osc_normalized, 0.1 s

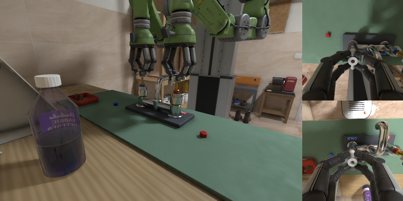R 487 -75 166, 0 0 -100, 1 100 0, 7, tips 19 -13 145, 18 11 146, -18 11 146, -18 -11 146. L 488 85 164, 0 0 -100, -1 -100 0, 7, tips 19 11 146, 18 -11 146, -18 -11 146, -18 13 146. Base. Camera 911 328 228, -73 -62 -30, -65 76 0

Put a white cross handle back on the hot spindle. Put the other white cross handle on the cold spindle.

[0.003, 0.003, -0.005, 0.000, 0.000, 0.000, 1.00, 0.000, 0.000, 0.000, 0.000, 0.000, 0.000, 0.000, 0.000, 0.000, 0.000, 0.000, 0.000, 0.001, -0.004, -0.005, 0.000, 0.000, 0.000, 1.00, 0.000, 0.000, 0.000, 0.000, 0.000, 0.000, 0.000, 0.000, 0.000, 0.000, 0.000, 0.000, 0.000, 0.000, 0.000]
